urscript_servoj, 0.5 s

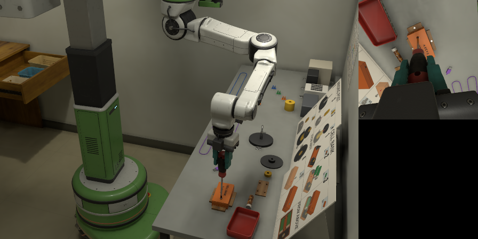R joints 14 86 104 85 -87 -78 6, 600 -425 195, 1 4 -100, -96 27 0, 32. Torso joints 534. Base. Camera 774 -1530 1008, -24 83 -50, 96 28 -1
servoj([0.2478, 1.5070, 1.8165, 1.4832, -1.5228, -1.3644, 0.1025])
rq_move(169)
set_torso([0.534])
set_base([0.000, 0.000, 0.0000])

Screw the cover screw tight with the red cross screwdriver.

servoj([0.2329, 1.5333, 1.8504, 1.5440, -1.4977, -1.3083, 1.1671])
rq_move(196)
set_torso([0.532])
